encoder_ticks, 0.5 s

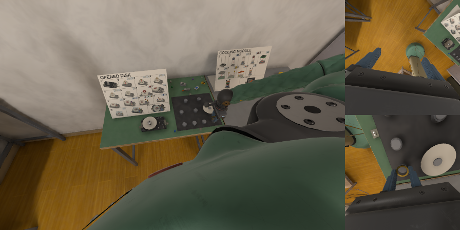R joints 70 96 -119 133 -127 55 -18, 334 -505 51, 0 0 -100, 92 -39 0, 32. L joints 159 77 -134 118 113 -106 38, 548 497 643, 0 0 -100, 0 -100 0, 110. Torso joints 870. Base. Head -32 58. Camera 116 -37 770, 45 -28 -85, -52 -85 0
2845,3135,695,3561,604,2673,1842,32,3862,2927,526,3385,3333,844,2481,110,870,0,0,2048,1689,2705

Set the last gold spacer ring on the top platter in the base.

2864,3020,737,3609,616,2768,1977,0,3861,2926,526,3384,3333,845,2480,110,870,0,0,2048,1691,2704
